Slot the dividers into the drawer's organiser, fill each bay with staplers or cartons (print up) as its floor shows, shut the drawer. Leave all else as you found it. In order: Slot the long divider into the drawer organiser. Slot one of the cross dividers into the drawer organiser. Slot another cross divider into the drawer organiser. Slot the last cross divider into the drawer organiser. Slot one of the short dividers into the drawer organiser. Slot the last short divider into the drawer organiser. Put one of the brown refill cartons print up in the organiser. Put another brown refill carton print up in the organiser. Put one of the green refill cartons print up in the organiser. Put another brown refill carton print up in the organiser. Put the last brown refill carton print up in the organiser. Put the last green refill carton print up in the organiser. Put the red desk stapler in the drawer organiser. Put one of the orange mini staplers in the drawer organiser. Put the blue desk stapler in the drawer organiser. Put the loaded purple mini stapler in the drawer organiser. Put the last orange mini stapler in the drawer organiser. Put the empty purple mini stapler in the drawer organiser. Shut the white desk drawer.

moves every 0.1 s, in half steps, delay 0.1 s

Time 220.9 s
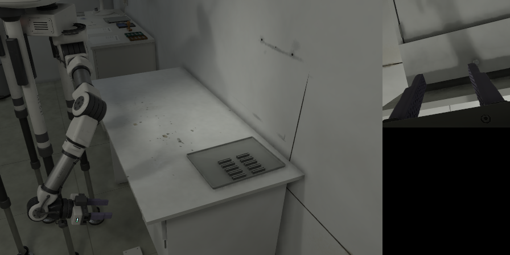C530 R427719485587534536462500592060e414635514

hold
hold
hold
hold
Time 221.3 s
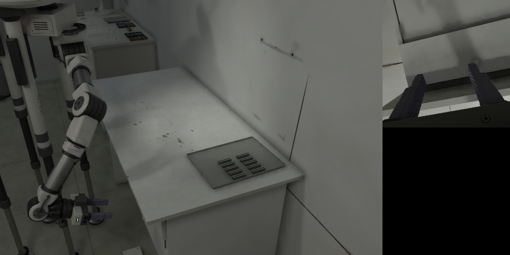C530 R427719485587534536462500592060e414635514

hold
hold
hold
hold
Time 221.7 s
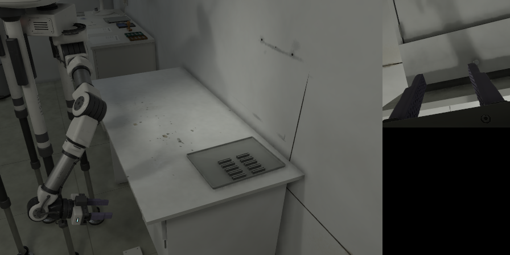C530 R427719485587534536462500592060e414635514

done
